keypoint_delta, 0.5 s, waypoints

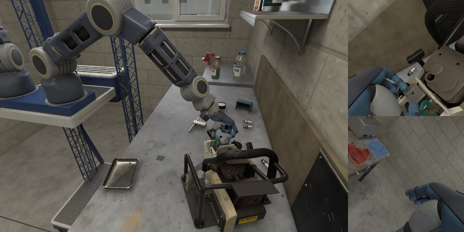R -576 11 389, 0 100 0, -25 0 -97, 81, tips 13 -10 103, 18 89 104, 3 90 105, -11 90 102. L 173 413 519, 2 99 -17, -99 0 -12, 17, tips 15 -18 91, 15 -57 92, 5 -37 53, -8 -35 48. Camera 566, -1 51 86, 100 2 0

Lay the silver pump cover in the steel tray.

R500500500500500500500500500 L470458497516501501486501499t500494497i501509496m500500500r500499499
